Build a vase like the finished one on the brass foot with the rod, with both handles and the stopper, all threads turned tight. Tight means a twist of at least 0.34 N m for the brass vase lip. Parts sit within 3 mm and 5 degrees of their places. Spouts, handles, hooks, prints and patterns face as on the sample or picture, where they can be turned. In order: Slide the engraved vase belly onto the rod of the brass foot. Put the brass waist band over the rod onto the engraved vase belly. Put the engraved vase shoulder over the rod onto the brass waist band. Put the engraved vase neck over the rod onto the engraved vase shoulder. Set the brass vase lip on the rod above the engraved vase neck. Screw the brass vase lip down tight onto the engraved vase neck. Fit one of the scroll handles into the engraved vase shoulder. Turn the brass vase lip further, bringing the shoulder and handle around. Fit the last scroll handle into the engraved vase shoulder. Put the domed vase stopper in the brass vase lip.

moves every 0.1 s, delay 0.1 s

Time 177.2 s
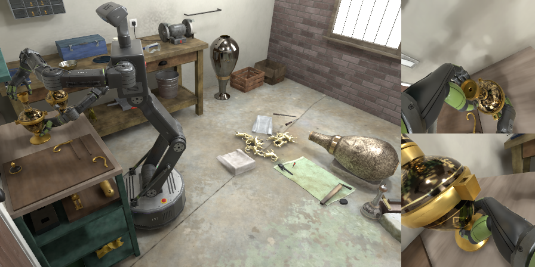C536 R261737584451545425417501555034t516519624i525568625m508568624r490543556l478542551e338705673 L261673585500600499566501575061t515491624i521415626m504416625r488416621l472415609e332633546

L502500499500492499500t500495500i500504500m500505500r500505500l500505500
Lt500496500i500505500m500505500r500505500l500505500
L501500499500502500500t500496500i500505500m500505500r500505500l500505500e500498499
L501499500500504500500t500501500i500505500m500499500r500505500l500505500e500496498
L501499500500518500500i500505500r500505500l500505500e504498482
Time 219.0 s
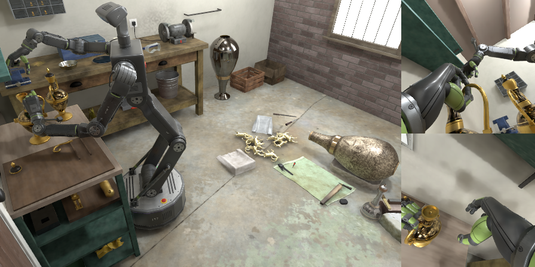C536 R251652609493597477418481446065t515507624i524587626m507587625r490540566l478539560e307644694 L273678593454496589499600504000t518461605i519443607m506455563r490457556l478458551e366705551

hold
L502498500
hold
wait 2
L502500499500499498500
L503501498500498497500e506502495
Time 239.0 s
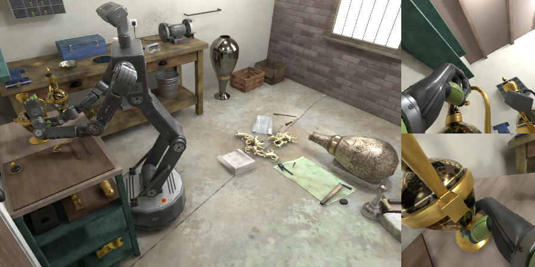C536 R261736583453545424415500553034t514520624i523568625m505569625r490543556l478541551e339706673 L273681592456488589498599512000t520443595i520450608m506455563r490457556l478458550e364704554

R501499500 L503501498i506522480
R501497500 L505501494
R501496500t502535489i498481494m501484494 L506501491t501494499
R501495500t501512498i500494499m501494499 L508501488t500501505i504514487m500500502r500501502l501501502
Rt500499500i500501500m500501500 L509502486t498515510i500499496m500501507r500502506l500501504
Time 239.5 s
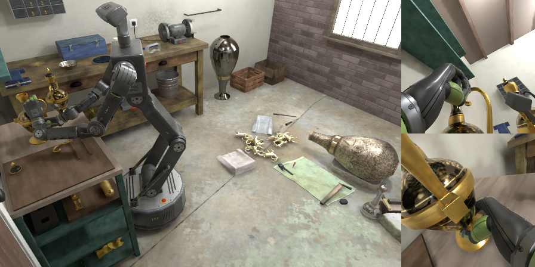C536 R261736583453545424415501553034t514520624i523568625m505569625r490543556l478541551e339706673 L275681589456489589498599512000t520444594i520451608m506455563r490457556l478458550e365705553

R501495500t500497500i500503500m499503500 L507499492t497524512i498486500r500501506l501502507
R501496500t501496500i499505500m500505500 L503499498t497525512i498485500r500501508l500502504
Rt501488499i500517499m501515499r500498504l500500503 Lm500500502r500501505l500501503
R501498501t501496500i500511499m502509499r500499503l500499503 Lm500500502l500500502
Rt500492500i501513499m501511499r500498507l501498506 Lt500503501m500500502r500500501
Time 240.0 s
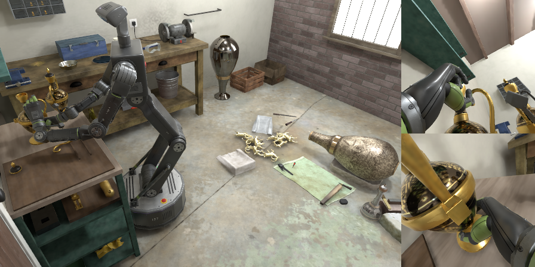C536 R261735583453545424415501553054t515511624i523580625m505580625r490542558l478541552e339706673 L276682586456488589498599512007t517468606i518436608m506456570r490460565l478461557e367705551

Rt500497500i501505500m501504500r500500504l500499503 Lm500500502
Rr500499503l500500503 Lm500500502l501500501
Rr500500502l500500502 Lm500500502
Ri500499500r500500502
Rr500500502 Lm500500501l500501501
R501499501r500500502l501500501
R502499502
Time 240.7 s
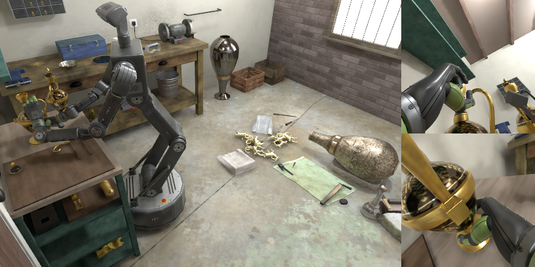C536 R261735583453545424415501553065t515507624i524586625m506587625r490541565l478540558e339706673 L276682586456488589498599512009t517470606i518436608m506456573r490460566l479461559e367705551

R503499504 Lm500500501
R503499504
Rr500499501
hold
R501499501
Rl500499501
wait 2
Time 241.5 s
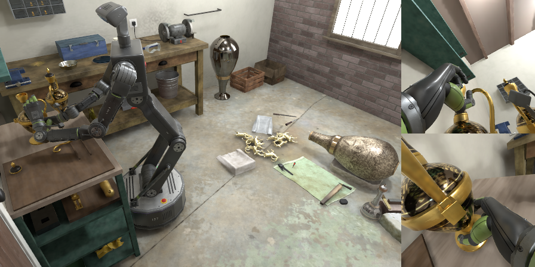C536 R262735584453545424415501553065t515507624i524586625m506587625r490540567l479539560e340706675 L276682586456488589498599512009t517470606i518436608m507456574r490460566l478461560e367705551

L502498501
R502499501
hold
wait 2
R507498511
R515497521
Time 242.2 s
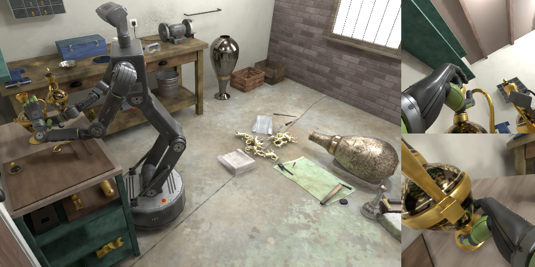C536 R262735584453545424415501553065t515507624i524586625m506587625r490540567l479539560e340706675 L276681586456488589498599512009t517470606i518436608m507456574r490460566l478461560e367705551

R526493526502497499500e507500536
R537489525504493499500e506496542
R546485518506490498500e507495538
R551482507507489498500e506496529
R553480501507489499500e504496520
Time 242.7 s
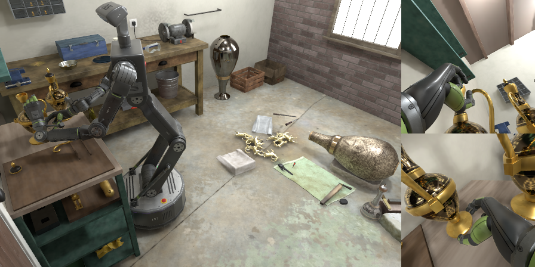C536 R277731596460550423411499546065t515507624i524586625m506587625r490540567l479539560e344706693 L276681586456489589498599512009t517470606i518436608m507456574r490460566l478461560e367705551

R552479499507490499500e503496515
R546472501507490499500e498494512
R538463504507489499500e491490511
R520454508507489499500e480482511
R502448511507489500500e470473511
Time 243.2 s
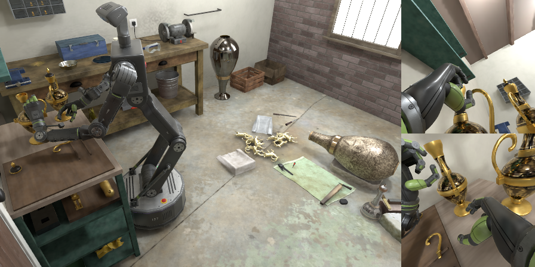C536 R302718597475561424404497528065t515507624i524586625m506587625r490540567l479539560e344703702 L277681586456488589498599512009t517470606i518436608m507456574r490460566l478461560e367705551

R487447512507489500500e465465512
R478450513507489500500e466460513
R473452513507490501500e470457514
R470453513507490501500
R468455513507490501500
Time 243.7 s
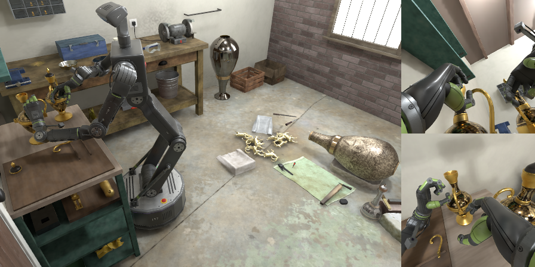C536 R296692604489570430401494509065t515507624i524586625m506587625r490540567l479539560e328685708 L276681586456489589498599512009t517470606i518436608m507456574r490460566l478461560e367705551

R466457513507489502500
R464459514507490502500
R463460515506490502500
R462462516506490502500
R462465518506490503500
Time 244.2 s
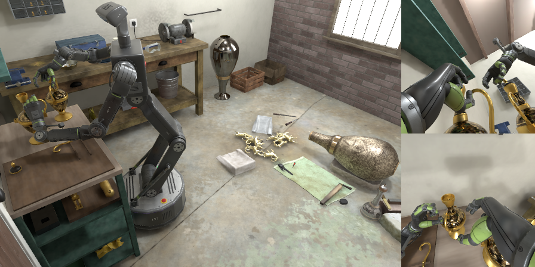C536 R277670612500579439401491489065t515507624i524586625m506587625r490540567l479539560e319664713 L276681586456489589498599512009t517470606i518436608m507456574r490460566l478461560e367705551

R460471521506490503500
R458478524507490503500
R458490528507490504500
R461503531506490505500
R467519531506490505500
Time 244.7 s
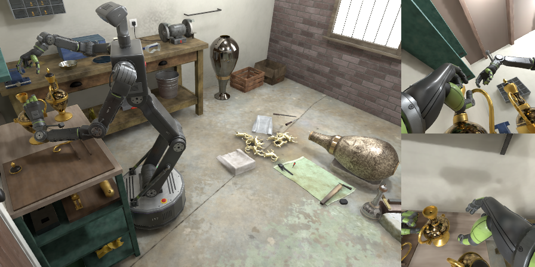C536 R254657625506586449406489469065t515507624i524586625m506587625r490540567l479539560e315654712 L276681586456489589498599512009t517470606i518436608m507456574r490460566l478461560e368705551

R473531531506490505500
R480540528506490505500
R483543527506490505500e504511502
R484544526506490505500
R485542526505491505500
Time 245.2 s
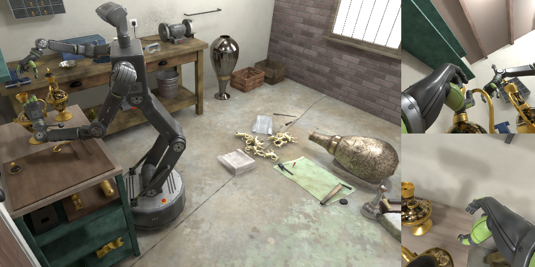C536 R240675641508591460414486450065t515507624i524586625m506587625r490540567l479539560e317658713 L276681587456489589498599512009t517470606i518436608m507456574r490460566l478461560e368706551

R487537522504491505500
R490530518504493505500
R495517510502496503500
hold
hold
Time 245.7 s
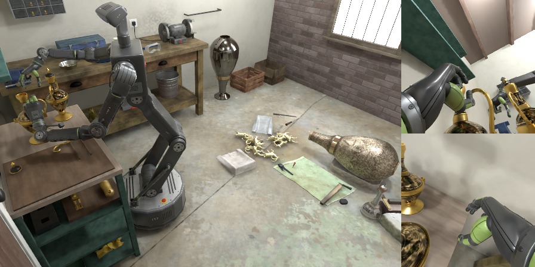C536 R233693653506594467423483438065t515507624i524586625m506587625r490540567l479539560e317663711 L276681587456489589498599512009t517470606i518436608m507456574r490460566l478461560e368706551

hold
hold
hold
R502498498
hold
hold
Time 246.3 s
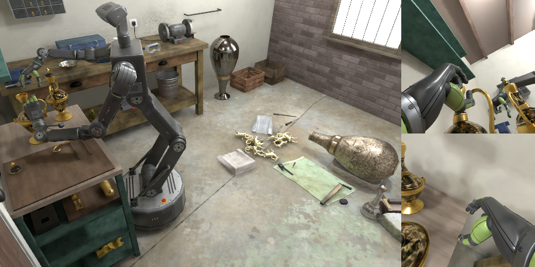C536 R233693652506594467423483438065t515507624i524586625m506587625r490540567l479539560e317663711 L276681587456489589498599512009t517470606i518436608m507456574r490460566l478461560e368706551

hold
L505497497498503499500
L509494494495507498500
L511492496492511498500
L510490500491514497500
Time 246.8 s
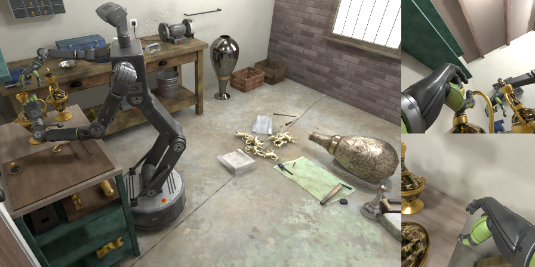C536 R233693652506594467423483438065t515507624i524586625m506587625r490540567l479539560e317663711 L279680585462494592501600507009t517470606i518436608m507456574r490460566l478461560e368705548

L509490502490515495500
L510491502488514494500
L510493500488513493500
L510493499487512492500e491485486
L509494498487511492500e491484486
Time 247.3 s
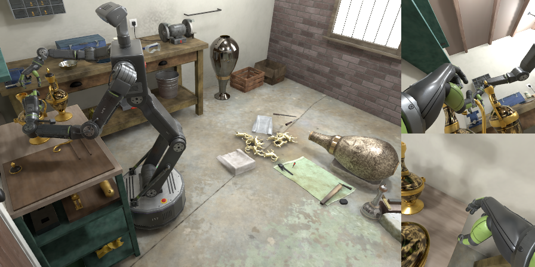C536 R233693652506594467423483438065t515507624i524586625m506587625r490540567l479539560e317663711 L284678586487517598511598485009t517470606i518436608m507456574r490460566l478461560e364699538

L509495498487510492500e491484485
L508496498486510491500
L508494499486509490500
L507494501486508490500
L507494502486507490500
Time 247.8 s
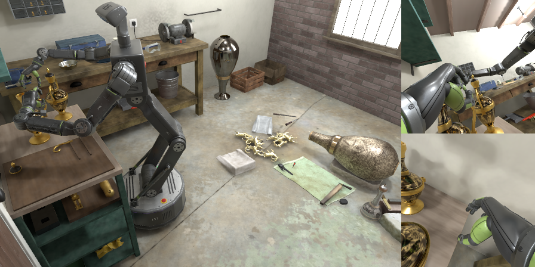C536 R233693652506594467423483438065t515507624i524586625m506587625r490540567l479539560e317663711 L289676586510542590521588457009t517470606i518436608m507456574r490460566l478461560e360690530

L507494503486506490500
L506494503486505489500
L505493505485505489500
L505493506485504490500
L505493506484503490500
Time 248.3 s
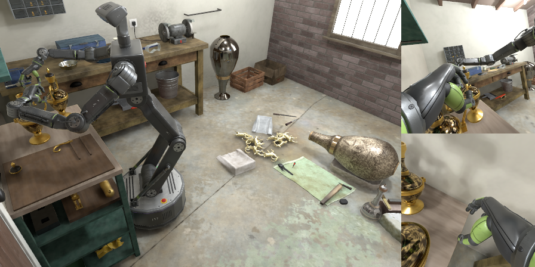C536 R233693652506594467423483438065t515507624i524586625m506587625r490540567l479539560e317663711 L292675587529561574531567433009t517470606i518436608m507456574r490460566l478461560e355681525

L505493507484502490500
L504492508484501490500e488477497
L503493509484500491500
L503492510483499492500
L503491511483498492500
